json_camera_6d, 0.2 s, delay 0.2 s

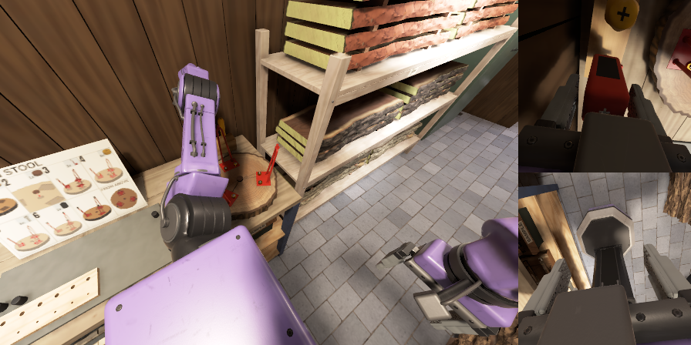R 283 219 323, 0 66 75, 53 64 -56, 94. L -265 -234 830, -1 66 75, 50 66 -57, 62. Base. Head 58 49. Camera 665, 0 -66 -75
{"right": {"position": [0.283, 0.219, 0.323], "rotation": [0.849, -0.398, 0.346, 0.528, 0.640, -0.558], "gripper": 0.094}, "left": {"position": [-0.265, -0.234, 0.830], "rotation": [0.867, -0.372, 0.331, 0.498, 0.656, -0.567], "gripper": 0.062}, "base": [0.000, 0.000, 0.000], "head": [1.013, 0.854]}

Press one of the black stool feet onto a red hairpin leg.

{"right": {"position": [0.283, 0.219, 0.323], "rotation": [0.849, -0.399, 0.346, 0.528, 0.641, -0.557], "gripper": 0.094}, "left": {"position": [-0.264, -0.272, 0.785], "rotation": [0.867, -0.370, 0.333, 0.498, 0.656, -0.567], "gripper": 0.062}, "base": [0.000, 0.000, 0.000], "head": [1.013, 0.854]}
